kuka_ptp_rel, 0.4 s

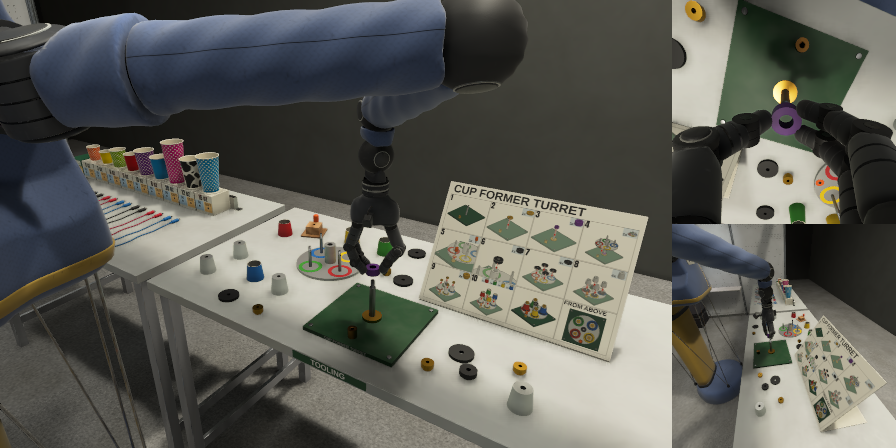R joints 105 64 -124 116 -69 -3 35, 619 -441 163, -1 0 -100, -26 97 0, 24, tips 0 -24 176, 15 22 178, -15 23 178. Torso joints 843. Base. Camera -248 -944 710, 75 53 -40, 57 -82 -2

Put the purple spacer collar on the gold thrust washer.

PTP_REL {A1 -1.69, A2 -0.27, A3 -0.03, A4 -1.15, A5 1.34, A6 -0.25, A7 -0.91}
GRIP(8.9)
